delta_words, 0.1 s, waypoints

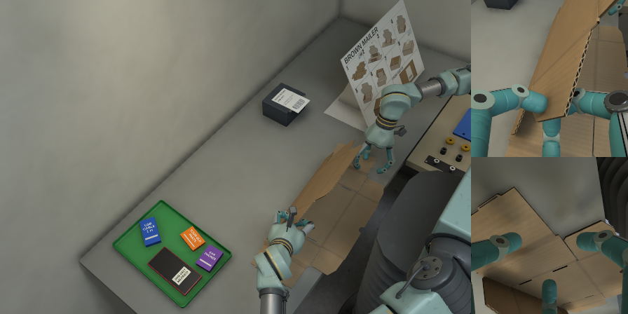R 334 1165 896, -25 93 -26, -6 -28 -96, 65, tips 0 -41 143, 35 20 144, -35 20 143. L 78 1079 644, 29 53 80, 92 -37 -9, 2, tips 0 9 127, 11 -5 130, -6 -1 126. Base. Camera 1208, -6 77 63, 100 8 0

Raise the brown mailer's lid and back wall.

R left 11 down 7 away 20 tipaway 3 cw 17 tipright 9 open 1t500499500i501501500m499501500 L right 3 down 5 near 2 tipaway 1 cw 1 tipleft 2 close 2t500493495i482508485m510503491 B500500499
